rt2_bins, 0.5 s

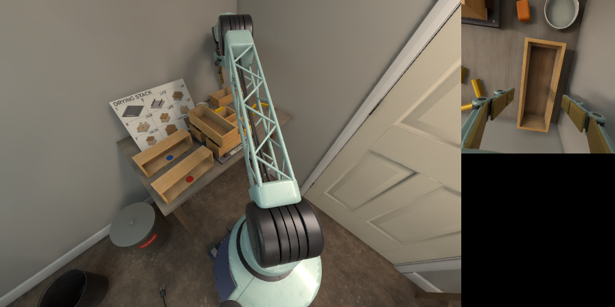R 914 -656 118, 0 -18 -98, 100 -1 0, 129. Base. Camera 36 157 690, 47 -45 -76, -69 -72 0

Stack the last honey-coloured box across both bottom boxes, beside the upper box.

0 128 128 94 128 128 128 68 128 128 128
